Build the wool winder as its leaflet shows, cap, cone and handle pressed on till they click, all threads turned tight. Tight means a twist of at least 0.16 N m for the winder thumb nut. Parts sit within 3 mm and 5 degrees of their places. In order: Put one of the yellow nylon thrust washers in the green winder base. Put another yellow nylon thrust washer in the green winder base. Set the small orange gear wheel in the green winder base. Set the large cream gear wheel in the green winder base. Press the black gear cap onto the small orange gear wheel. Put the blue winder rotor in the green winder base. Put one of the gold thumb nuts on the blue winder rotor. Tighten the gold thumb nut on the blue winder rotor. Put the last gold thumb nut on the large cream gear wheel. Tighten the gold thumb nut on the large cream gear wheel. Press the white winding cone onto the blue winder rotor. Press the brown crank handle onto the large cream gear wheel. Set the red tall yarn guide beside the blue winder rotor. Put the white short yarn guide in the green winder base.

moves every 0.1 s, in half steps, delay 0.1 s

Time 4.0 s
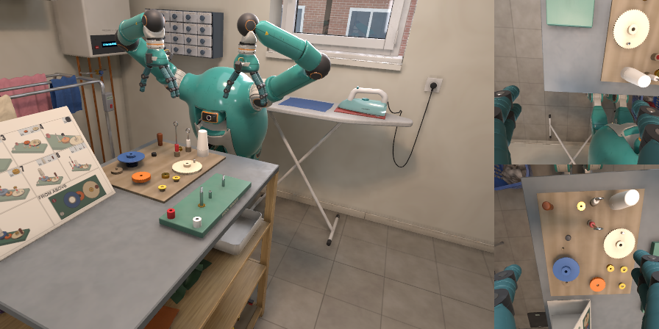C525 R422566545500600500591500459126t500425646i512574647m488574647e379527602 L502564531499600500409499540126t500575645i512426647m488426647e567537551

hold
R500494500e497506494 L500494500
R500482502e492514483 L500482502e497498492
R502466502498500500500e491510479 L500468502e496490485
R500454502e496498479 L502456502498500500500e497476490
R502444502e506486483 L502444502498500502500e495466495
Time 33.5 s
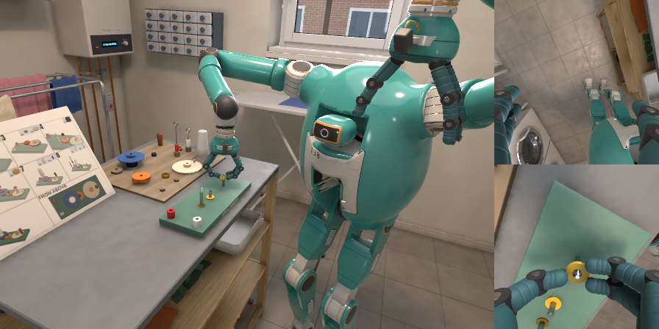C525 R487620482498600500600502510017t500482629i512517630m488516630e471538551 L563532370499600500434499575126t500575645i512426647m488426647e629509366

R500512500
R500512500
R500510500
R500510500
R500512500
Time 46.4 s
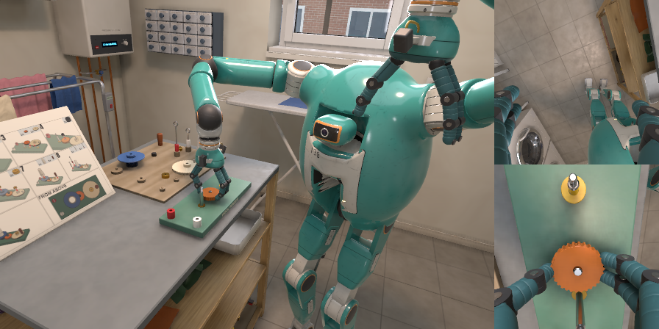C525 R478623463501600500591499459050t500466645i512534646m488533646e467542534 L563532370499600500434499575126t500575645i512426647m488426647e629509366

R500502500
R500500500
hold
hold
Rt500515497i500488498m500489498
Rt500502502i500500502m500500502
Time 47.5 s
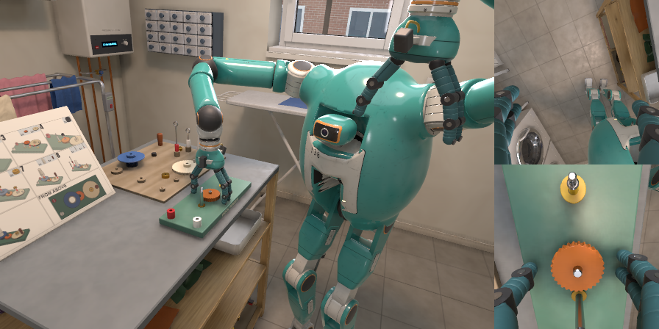C525 R478623463501600500591499459108t500437649i512562650m488562650e467543534 L563532370499600500434499575126t500575645i512426647m488426647e629509366

Rt500495499
Rt500497499
Rt500497499
R500498500t500499500
R500490500
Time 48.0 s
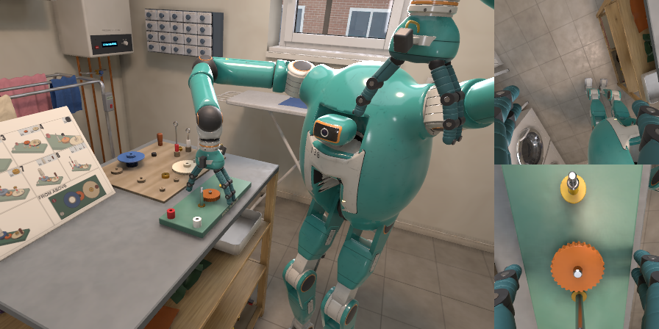C525 R478623463501600500591499459126t500425646i512574647m488574647e467543534 L563532370499600500434499575126t500575645i512426647m488426647e629509366

R500480500t500501500
R500470500
R500466502t500508500i500492500m500493500
R500468504t500512500i500488500m500488500
R495470511500502500500t500511499i500489499m500489499
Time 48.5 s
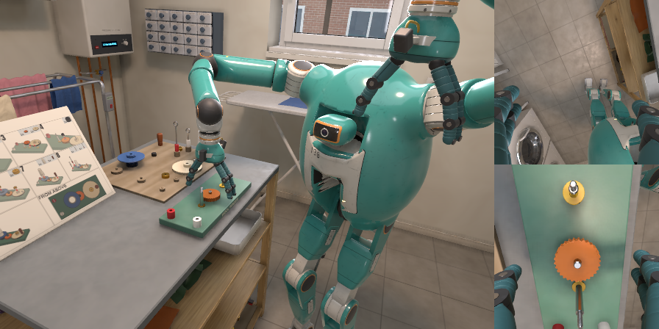C525 R478618464501600500591499459126t500427646i512572647m488572647e468540535 L563532370499600500434499575126t500575645i512426647m488426647e629509366

R489474525500506500500t500509499i500490499m500490499
R481478536500510500500t500507500i500489500m500489500
R478486548500512500500t500506500i500488500m500488500
R476494551500512500500t500505500i500488500m500488500
R473498553500512500500t500506500i500488496m500488496
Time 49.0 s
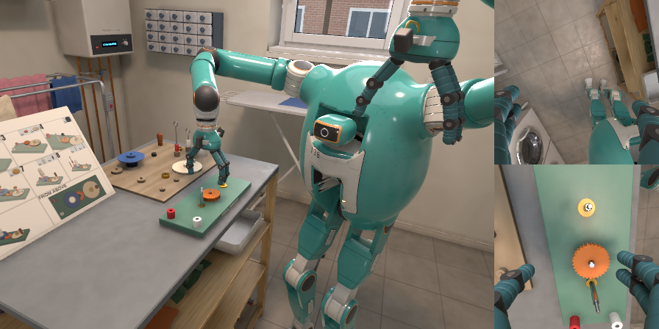C525 R475611471500600499588499453094t500442646i512553647m488553647e469536544 L563532370499600500434499575126t500575645i512426647m488426647e629509366

R473498553500512500500t500507500i500488491m500488491
R473500555500512500500t500509500i500487485m500486485
R473500555502512500500t500509497i500489488m500489488
R473500553502514500500t500510493i500497493m500497493
R473500553500514500500t500509490i500497498m500497498
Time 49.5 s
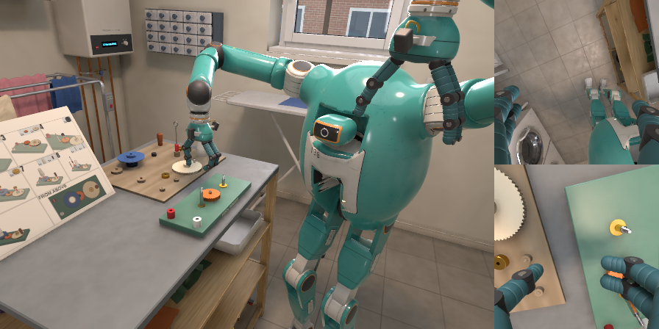C525 R468611486500600499582500443062t500453645i512532633m488532633e474533558 L563532371499600500434499575126t500575645i512426647m488426647e629509366

R473500553500512500500t500513486i500498499
R475502555500512500500t500509494i500499499m500497499
R473502555500514500500t500502502i500496499m500495499
R473500553500512500500t500496502i500499500m500499500
R473500553500512500500t500500496m500501500
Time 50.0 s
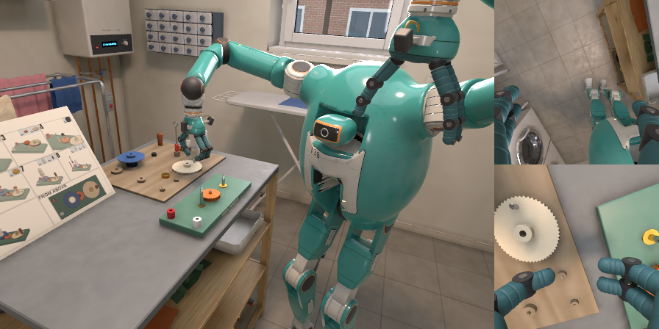C525 R460611501500600499575499433044t500468633i512529630m488528630e480530570 L563532370499600500434499575126t500575645i512426647m488426647e629509366

R473504553502512500500t500503494
R476508551502512500500t500501498i500499500m500501500
R476514549500512502500t500503500i500496499m500496499
R479520542500510502500t500503499i500499500m500499500
R486524529500508500500t500507497i500498499m500497499
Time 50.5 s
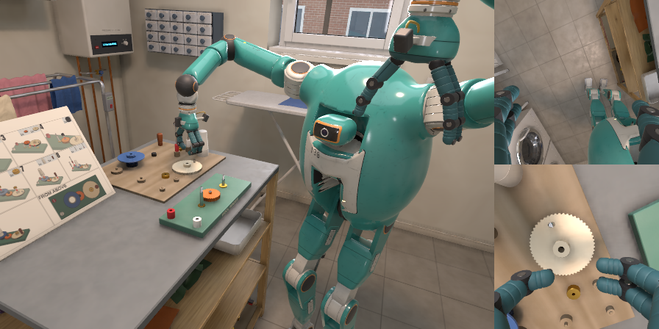C525 R454612515500600500566500425042t500468631i512527630m488528630e486527577 L563532370499600500434499575126t500575645i512426647m488426647e629509366

R492526517t500500499i500503500m500502500
R495524509500502500500
R498516504i500502501
R500508500m500501501
R500504500
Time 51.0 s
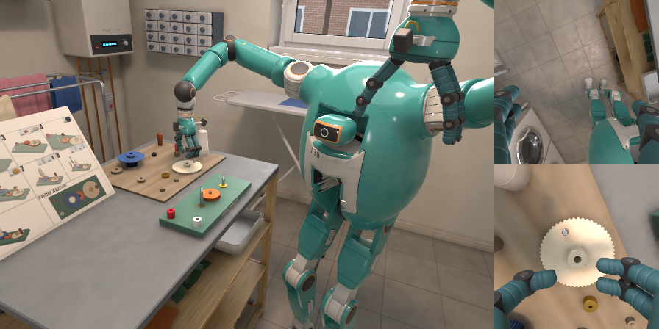C525 R451618520500600500563500423041t500470629i512528630m488528630e486528578 L563532370499600500434499575126t500575645i512426647m488426647e629509366

hold
hold
R500508500t500501500
R502520500
R502534498t500502500i500499500m500499500
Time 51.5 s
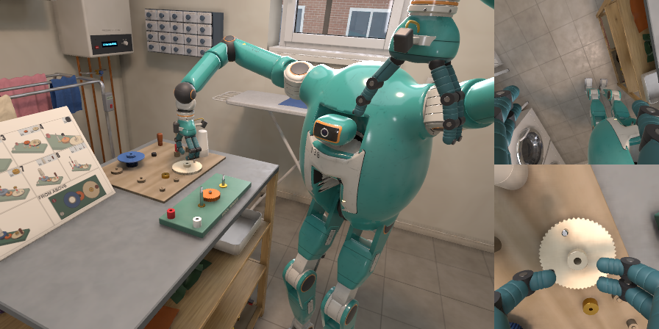C525 R452620520500600500564500423041t500470629i512528631m488528631e486529578 L563532370499600500434499575126t500575645i512426647m488426647e629509366

R502542498e486510484
R502536498
R500520498
R502512500
R500504502
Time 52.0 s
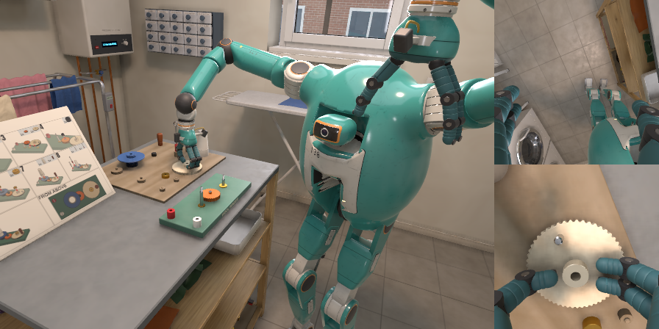C525 R452628519500600500564500423039t500472629i512528631m488528631e484531575 L563532370499600500434499575126t500575645i512426647m488426647e629509366

hold
Rt500503500i500496500m500496500
Rt500511500i500488500m500488500
Ri500488500m500488500
Rt500509500i500495500m500495500
Rt500495500i500498500m500498500
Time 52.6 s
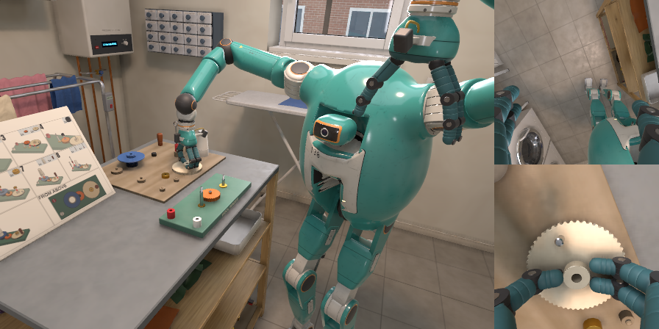C525 R452629520500600500563500423022t500480630i512519631m488519631e484531575 L563532370499600500434499575126t500575645i512426647m488426647e629509366

Rt500498498i500498498m500497498
Rt500502496i500494497m500493496
Rt500507495i500492496m500492495
Ri500494497m500494497
Rt500509497i500491497m500491497
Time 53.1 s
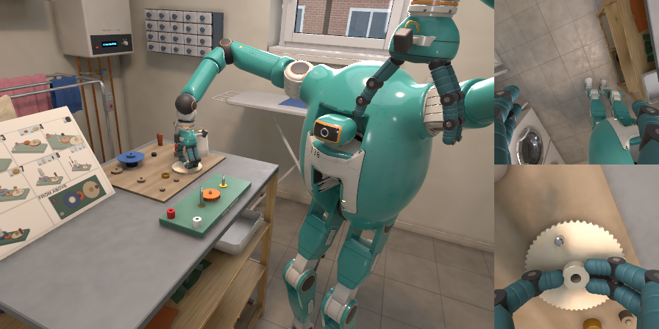C525 R452629520500600500564500423020t500479628i512516630m488516630e484531575 L563532370499600500434499575126t500575645i512426647m488426647e629509366

hold
hold
hold
R500494500
R500488500
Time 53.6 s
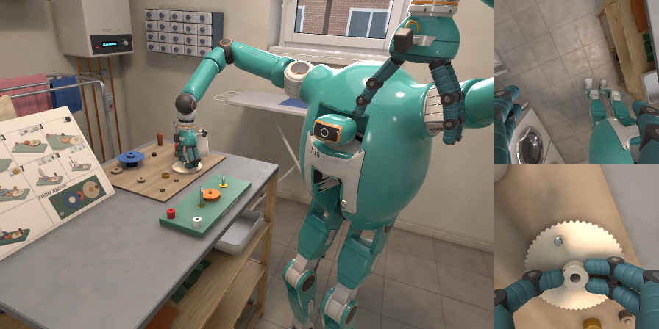C525 R452629520500600499564500423020t500479629i512515630m488515631e484531575 L563532370499600500434499575126t500575645i512426647m488426647e629509366

R500478500
R500468498
R502458496
R509448493
R523440477500498500500
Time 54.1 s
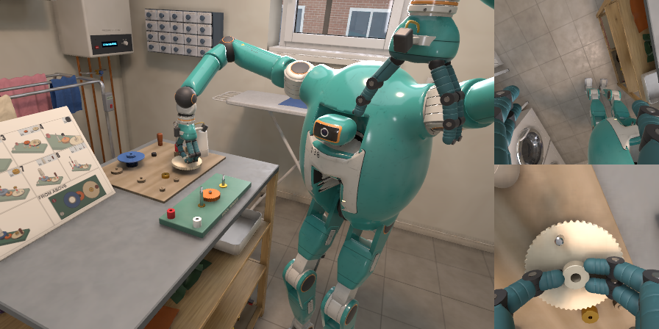C525 R452622519500600500563500423019t500479629i512515631m488516631e485529577 L563532370499600500434499575126t500575645i512426647m488426647e629509366

R541438459500496500500
R555452442500494500500
R565470431502494498500
R569486430502494498500
R569494428500494500500
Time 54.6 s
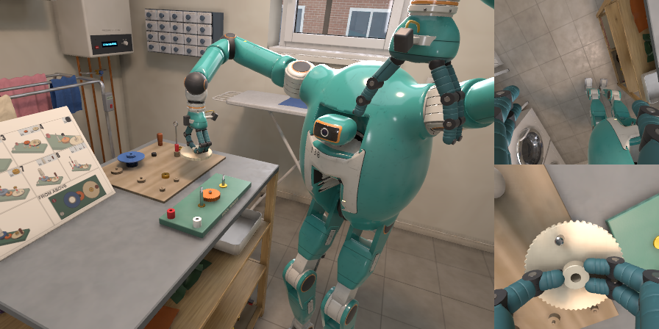C525 R464608507500600500566500425019t500479629i512515631m488516631e485527575 L563532371499600500434499575126t500575645i512426647m488426647e629509366

R570500426498494500500
R569502428500492498500e462512435
R565506433500494498500
R555510444500496500500
R536516466500496500500
